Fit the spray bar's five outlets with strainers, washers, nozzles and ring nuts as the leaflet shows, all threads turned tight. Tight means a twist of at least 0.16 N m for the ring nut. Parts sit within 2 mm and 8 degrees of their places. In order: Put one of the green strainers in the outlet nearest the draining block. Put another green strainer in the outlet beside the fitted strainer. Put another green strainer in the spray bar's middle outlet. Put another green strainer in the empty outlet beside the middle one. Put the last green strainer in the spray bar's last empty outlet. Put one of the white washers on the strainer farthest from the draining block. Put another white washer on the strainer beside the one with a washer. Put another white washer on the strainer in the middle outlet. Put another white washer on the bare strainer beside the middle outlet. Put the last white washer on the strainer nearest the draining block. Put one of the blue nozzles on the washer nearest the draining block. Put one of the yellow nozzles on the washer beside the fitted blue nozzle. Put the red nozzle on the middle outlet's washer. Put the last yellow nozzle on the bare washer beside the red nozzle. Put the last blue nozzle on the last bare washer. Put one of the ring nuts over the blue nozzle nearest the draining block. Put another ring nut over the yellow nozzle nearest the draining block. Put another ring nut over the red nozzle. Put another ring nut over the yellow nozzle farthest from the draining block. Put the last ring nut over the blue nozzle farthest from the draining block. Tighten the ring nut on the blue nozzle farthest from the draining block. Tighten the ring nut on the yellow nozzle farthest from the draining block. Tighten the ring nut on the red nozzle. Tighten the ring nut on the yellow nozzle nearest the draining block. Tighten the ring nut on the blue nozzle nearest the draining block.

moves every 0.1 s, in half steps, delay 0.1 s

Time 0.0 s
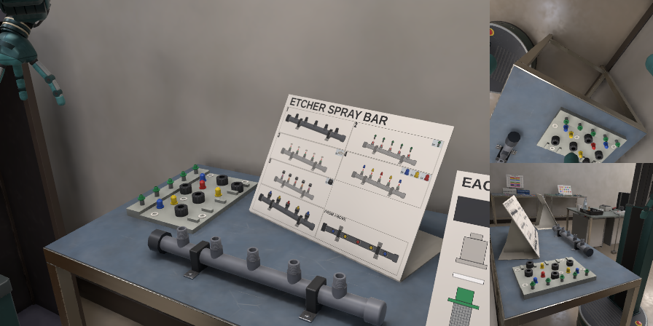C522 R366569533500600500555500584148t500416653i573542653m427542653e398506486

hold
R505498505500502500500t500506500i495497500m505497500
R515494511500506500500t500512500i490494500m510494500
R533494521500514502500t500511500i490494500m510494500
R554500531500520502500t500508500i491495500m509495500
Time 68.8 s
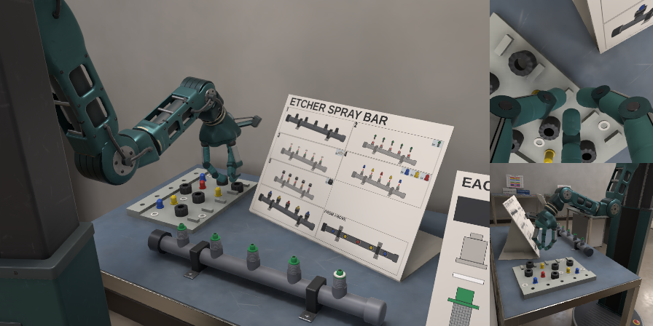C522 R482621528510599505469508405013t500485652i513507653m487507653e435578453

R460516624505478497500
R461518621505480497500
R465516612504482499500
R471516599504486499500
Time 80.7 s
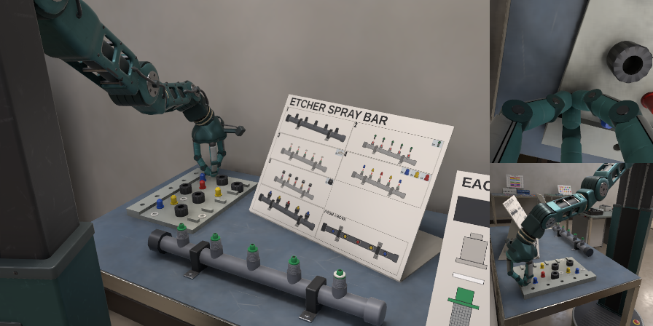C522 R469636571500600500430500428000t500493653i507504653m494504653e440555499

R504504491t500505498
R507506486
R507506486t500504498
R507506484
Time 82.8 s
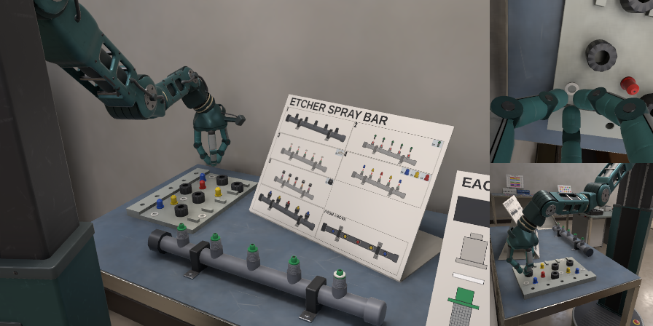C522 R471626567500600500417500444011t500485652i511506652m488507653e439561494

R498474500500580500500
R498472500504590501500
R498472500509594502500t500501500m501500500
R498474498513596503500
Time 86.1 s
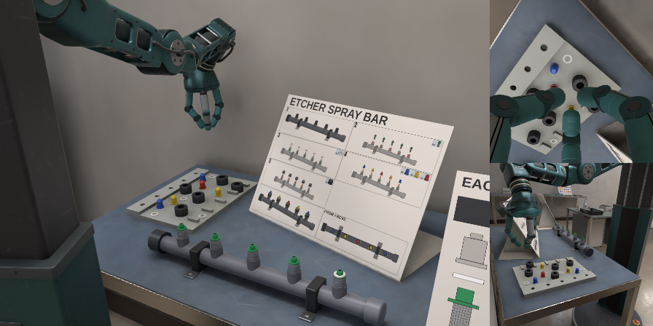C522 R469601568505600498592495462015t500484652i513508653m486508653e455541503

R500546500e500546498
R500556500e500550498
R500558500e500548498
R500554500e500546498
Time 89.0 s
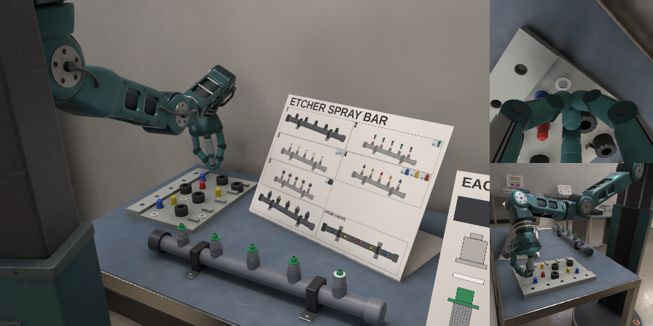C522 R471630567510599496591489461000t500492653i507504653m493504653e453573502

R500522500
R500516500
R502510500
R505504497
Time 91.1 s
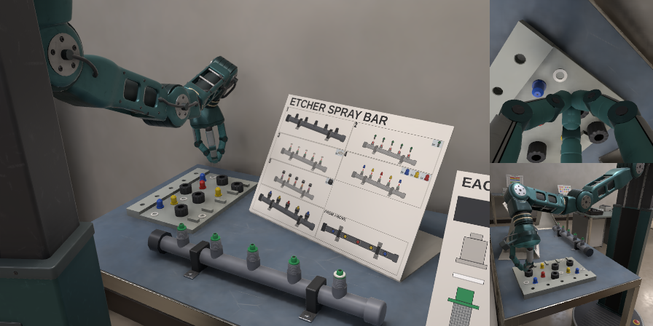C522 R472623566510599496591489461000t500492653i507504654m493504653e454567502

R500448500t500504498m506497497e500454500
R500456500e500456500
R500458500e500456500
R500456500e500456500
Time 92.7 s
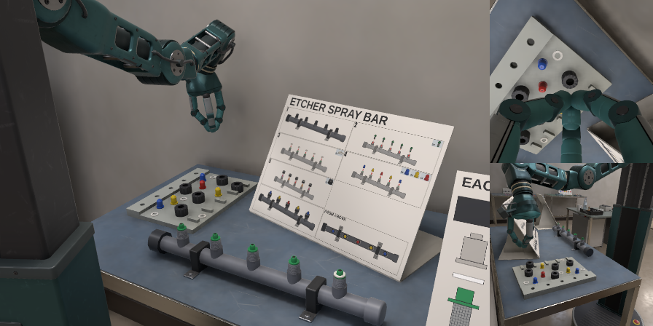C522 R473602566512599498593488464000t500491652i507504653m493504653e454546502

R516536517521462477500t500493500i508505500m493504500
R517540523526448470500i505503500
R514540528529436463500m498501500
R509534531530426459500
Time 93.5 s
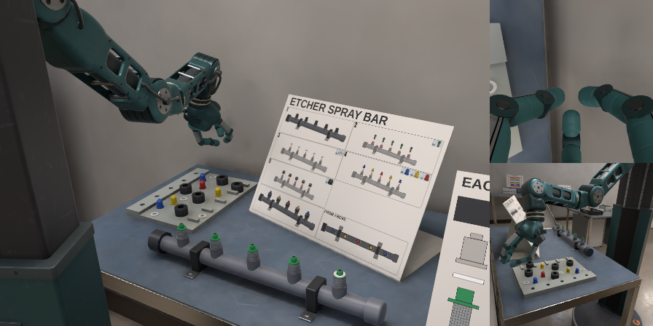C522 R477614578532578553579447531017t500484652i515509653m486508652e447563492

R466504520515414456500
R460506513511414457500
R459504507507414456500
R457506501503414456500
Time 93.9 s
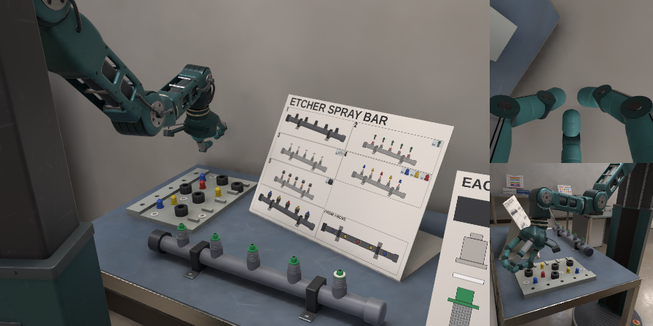C522 R468615583509562578519422560015t500485652i514508652m486508652e443568488

R458506495499414457500
R462510488494414456500
R467510483492414455500
R476510477488414456500
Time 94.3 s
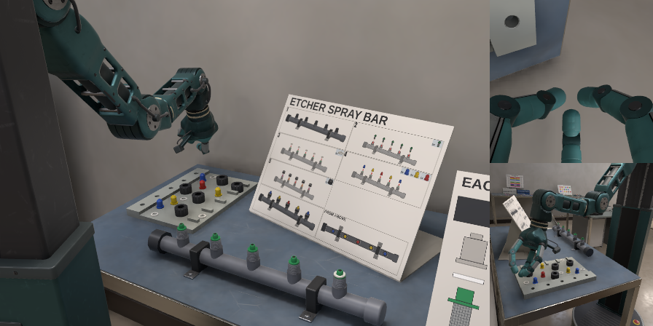C522 R459617582479565573455427552015t500485652i514508652m486508652e441570487

R484508473484416454500
R498506472481418453500
R508502472477418454500
R522496471473418453500
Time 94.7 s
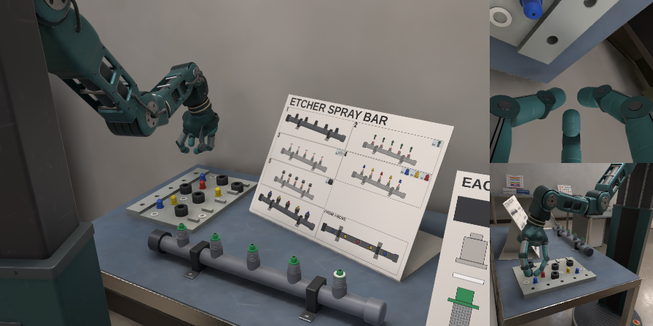C522 R456619575467583546412456516015t500485652i514508652m486508652e440569489

R534488470471420453500
R547476473467422452500
R552474478467428454500
R540502487476450466500
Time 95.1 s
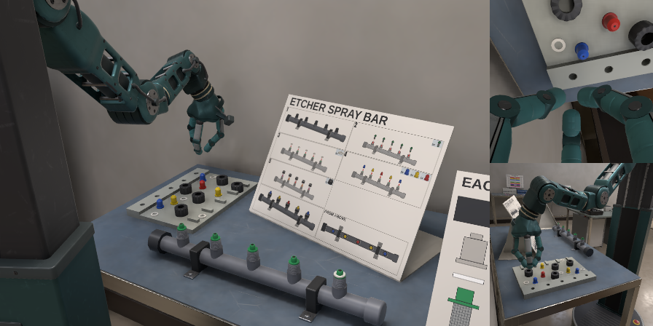C522 R465616568483598509407487467015t500485652i514508652m486508652e440564494

R523540493485474481500
R509558496494490491500
R502554500
R500542500
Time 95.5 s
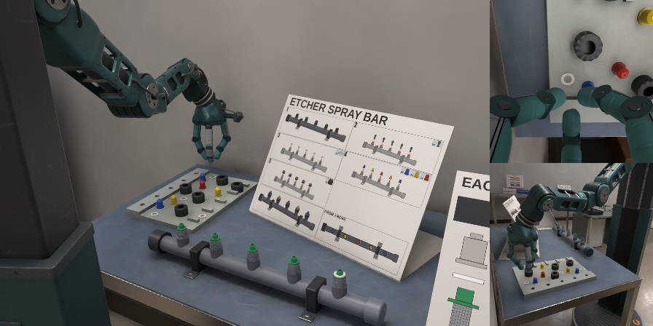C522 R470623567495600497413494451015t500485652i514508652m486508652e439561496

R500526500
hold
R500502500
R500500500500500500500
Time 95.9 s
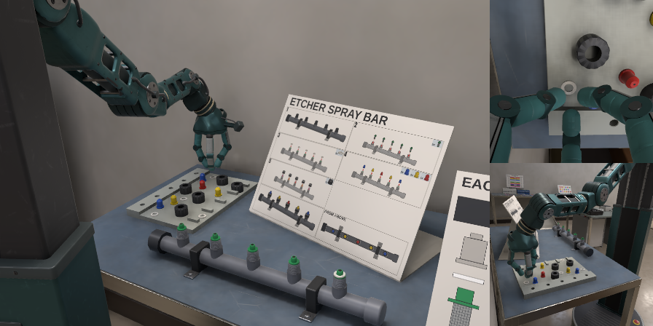C522 R470629567495600498413495451015t500485652i514508652m486508652e440561497

hold
hold
R498514500
R497530503
R497532503
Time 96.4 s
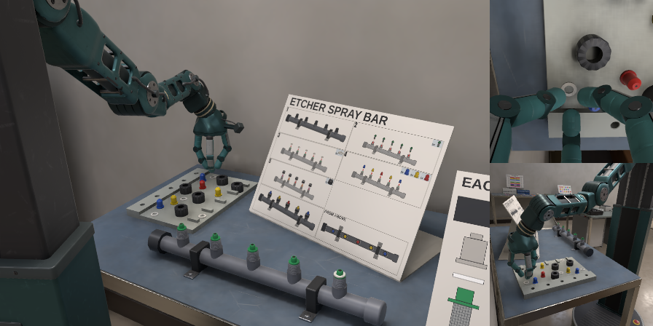C522 R470631567495600498413495451015t500485652i514508652m486508652e440560497

R498526502
R500518502
R500512500
hold
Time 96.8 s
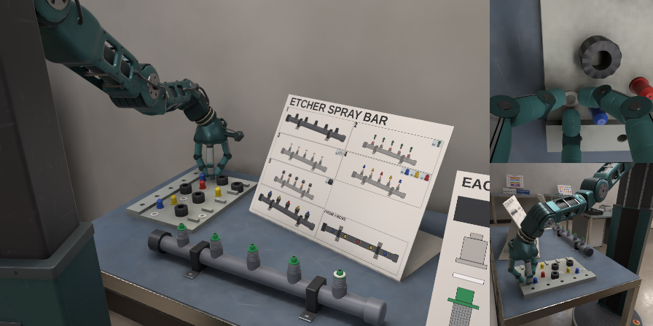C522 R470636567495600497413495451014t500485652i514508652m486508652e440557500

Rt500499501
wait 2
Rt500503501i496497500m504498500
Rt500504501
Rt500504500i495497500m504498500
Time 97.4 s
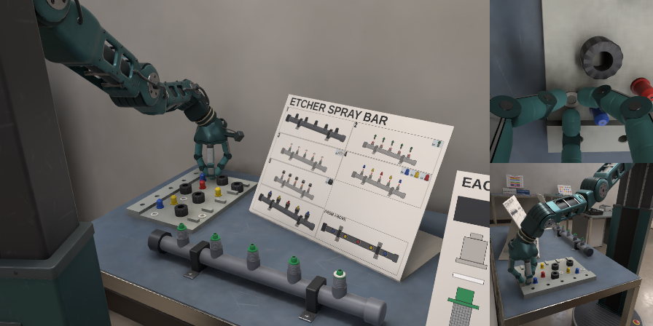C522 R470636567496600498413495451012t500486652i513508653m487507652e440557500

Rt500506500i495497500m504498500
Rt500506499i495497500m504498500
R495506497t500506500i499499500m501500500
Rt500502498i495497497m504498497
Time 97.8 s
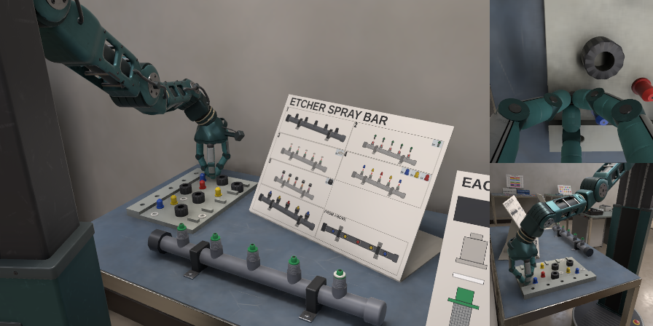C522 R470636568496600498413495451003t500492653i509505654m491505653e440556500

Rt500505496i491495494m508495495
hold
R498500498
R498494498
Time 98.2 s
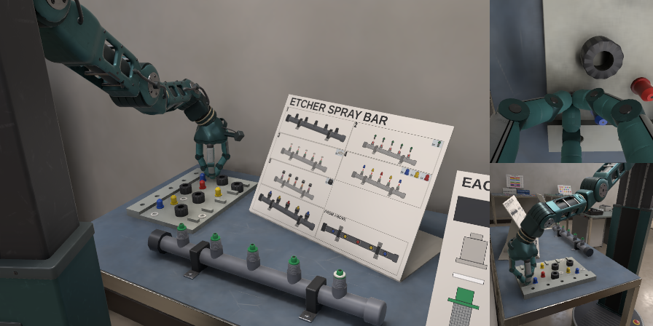C522 R470636567496600498413495451003t500491652i509505653m491505653e440556500

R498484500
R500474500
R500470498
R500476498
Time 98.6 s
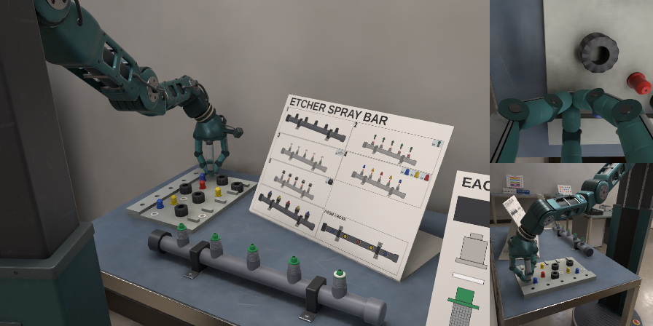C522 R469633567495600498413495451003t500491652i508505653m491505653e440559498

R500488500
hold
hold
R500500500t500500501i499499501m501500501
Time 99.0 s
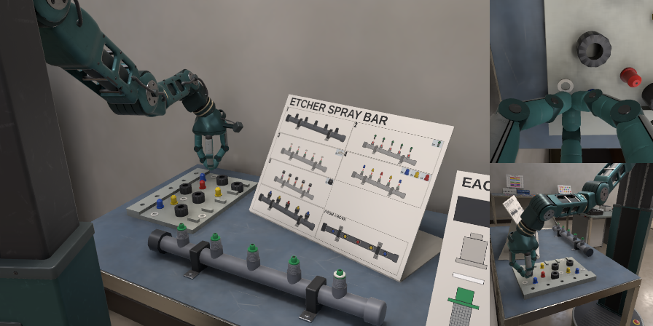C522 R469630567495600498413495451000t500492652i507504652m493504652e439560497

Rt500495501i504502501m497502501
Rt500492500i507504500m494503500
Rt500494500
hold
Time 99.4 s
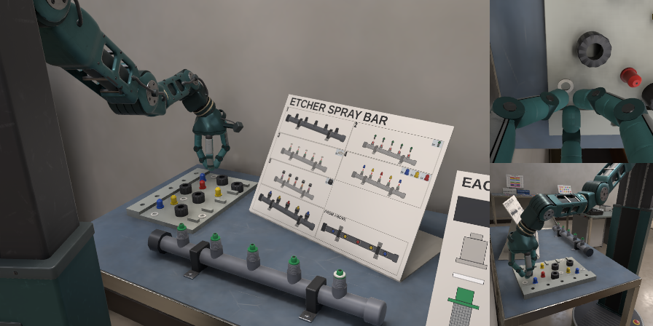C522 R469630567495600498413495451009t500486652i511506652m489506652e439560497

hold
hold
R500498500
hold
R500498500
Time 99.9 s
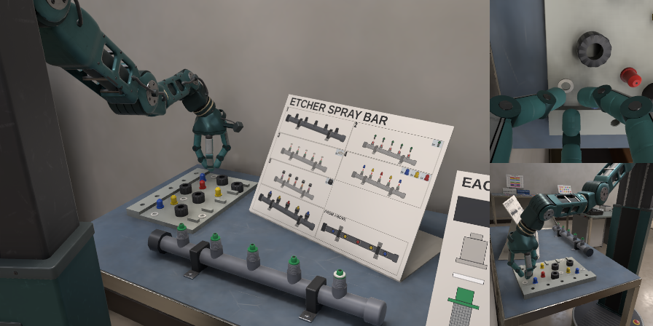C522 R469629567495600498413495451014t500485653i514508652m487508652e439560497

hold
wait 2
R503508503
R505514505
R505520503
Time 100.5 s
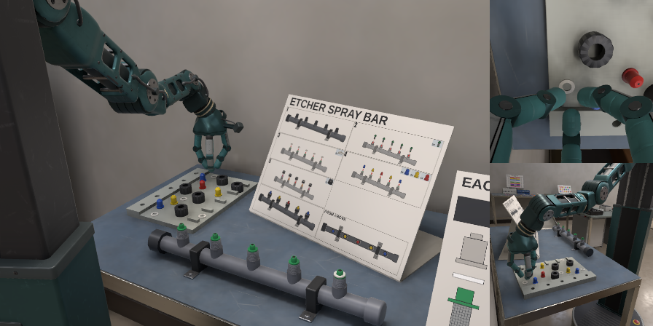C522 R470630567495600498413495451014t500485653i514508652m487508652e440559498

R502524502
R502524500
R500518502
R500512500
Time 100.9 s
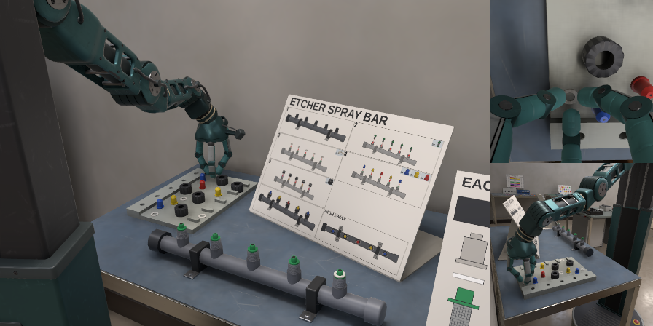C522 R470635568495600497413495451014t500485653i514508652m487508652e441556500

R500506500
hold
R498506498
Rt500498501
hold
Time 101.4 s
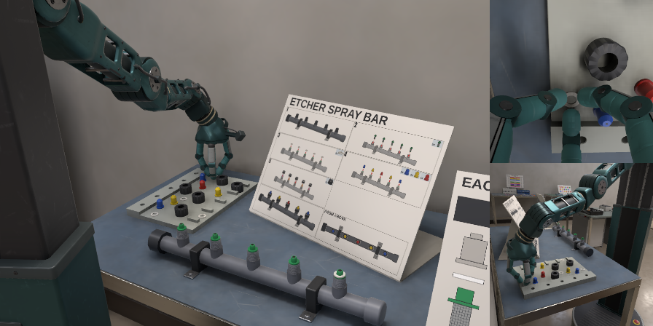C522 R471636568496600498413495451013t500486652i514508652m487508652e441554502

Rt500501501i498499500m502499500
Rt500504501i496498500m504498500
Ri496497500
Rt500505500i495497500m504498500
Rt500506499i495497500m504498500
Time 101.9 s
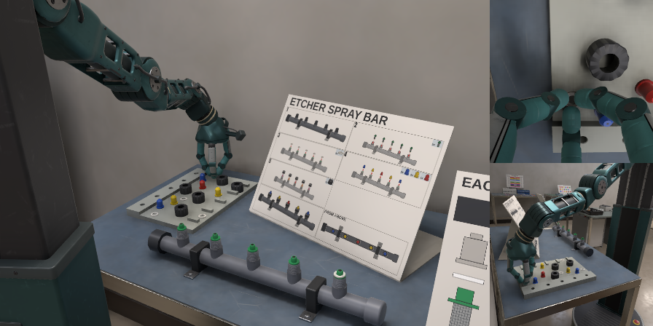C522 R471636568496600498413496451008t500488653i511506653m490506652e441554502

Rt500507499i495497500m504497500
Rt500503498i497498498m503498498
Rt500505497i493496495m507496495
Ri492496495
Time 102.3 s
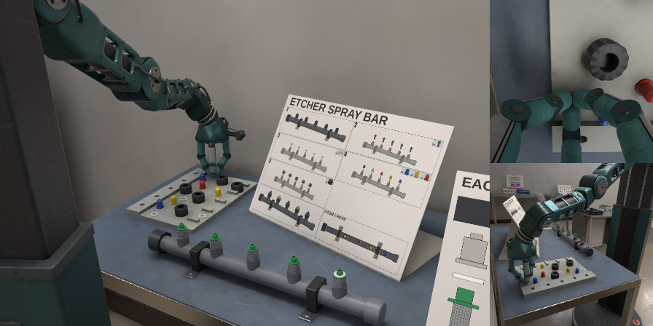C522 R471636568496600498413495451003t500491653i509505653m491505653e441554502

R495502497
R495498497
R498488498
R500478500
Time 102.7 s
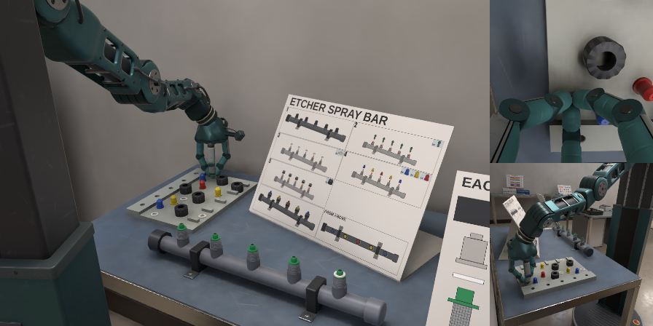C522 R470635568495600498413495451003t500491653i509505653m491505653e441555501

R500472500
R500472500
R500482498
R500494498
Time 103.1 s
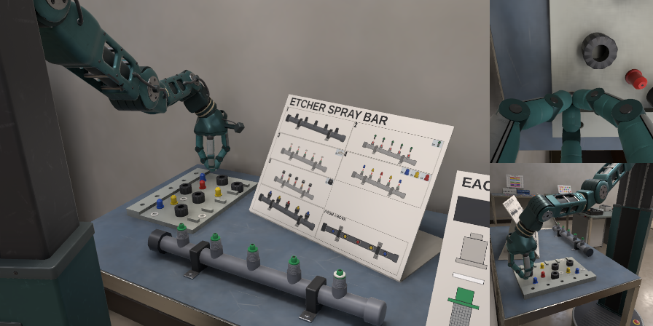C522 R470630568495600498413495451003t500491653i509505653m491505653e440558499

hold
hold
hold
R503490493
R506480482500502500500
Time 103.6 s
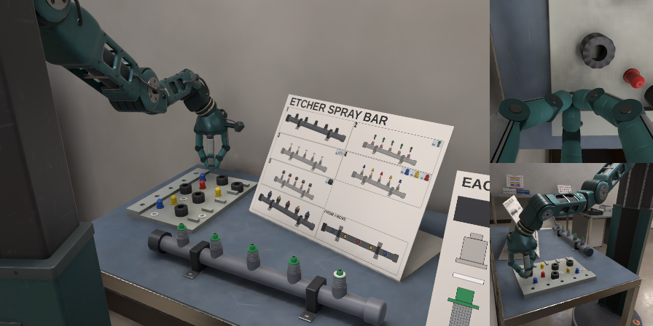C522 R470629568495600498413495451003t500491653i509505653m491505653e440559498

R514478460500506500500
R521478436500510500500
R526476412500512500500
R532476395500516500500
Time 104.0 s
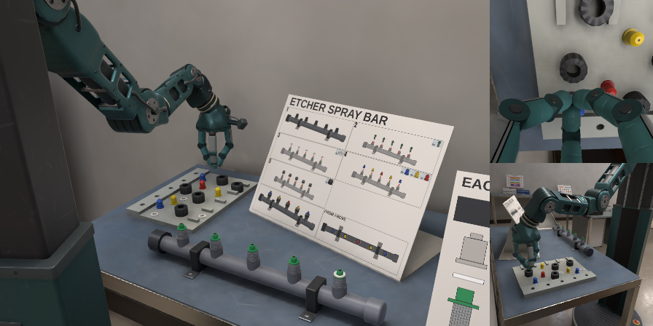C522 R474624558495600499410495456003t500491653i509505653m491505653e440567490

R537480379498520500500
R539480372498522498500
R540482368498526498500
R542484368498528500500
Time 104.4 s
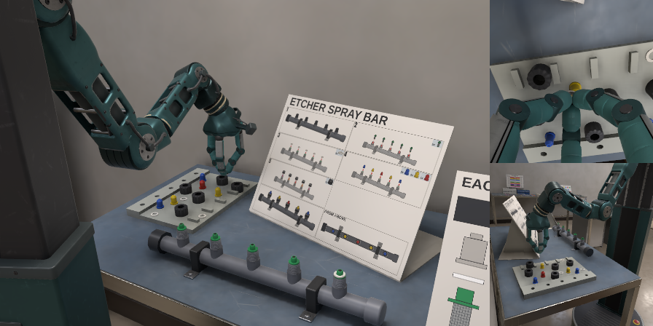C522 R482619532496600500405496470003t500491653i509505653m491505653e440580473

R542484368498530500500
R542484368498532498500
R540486368498534498500
R540486368498536498500
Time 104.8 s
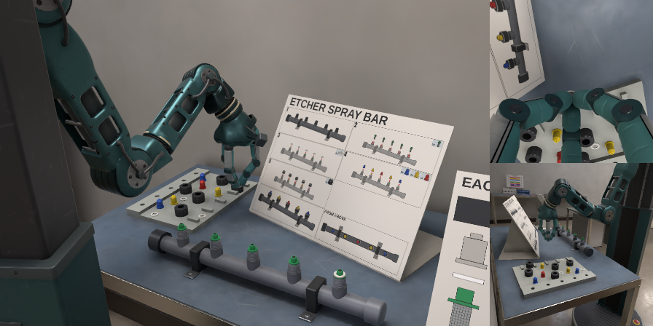C522 R491616504497600501400497492003t500491653i509505653m491505653e439586457

R542486368498540498500
R543484370498542498500
R543484370498544498500
R542484368498546498500
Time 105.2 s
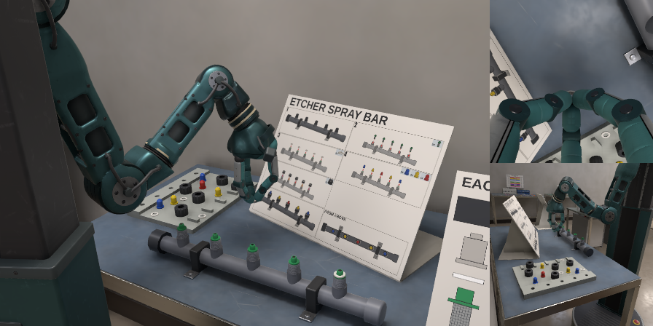C522 R500612476498600502402497521003t500491653i509505653m491505653e439589447

R542484368496546499500
R543484370496544499500
R539488381498540498500
R536490396498536498500
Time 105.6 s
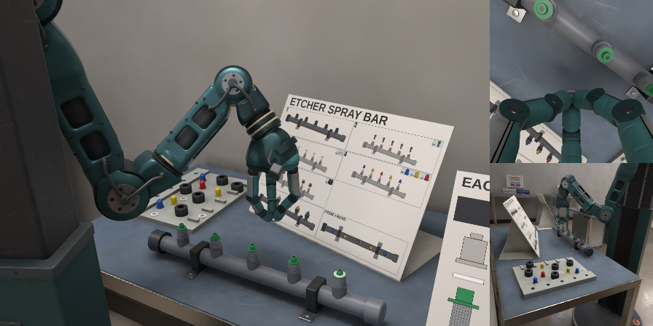C522 R508609448498600502414498552003t500491653i509505653m491505653e442589441

R528494416496528499500
R523498436496520499500
R512508462498512498500
R506510482498506498500
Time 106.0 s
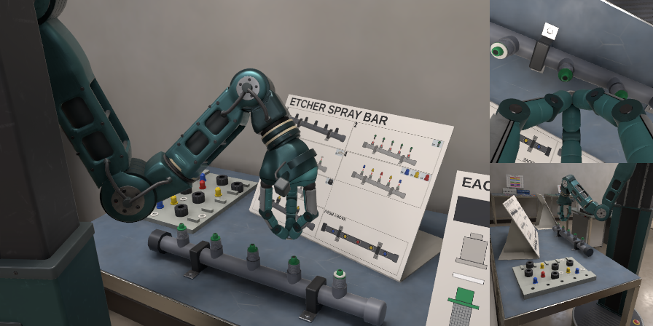C522 R514608432499600501425499567003t500491653i509505653m491505653e447587437

R503508493
hold
hold
hold
R500514502
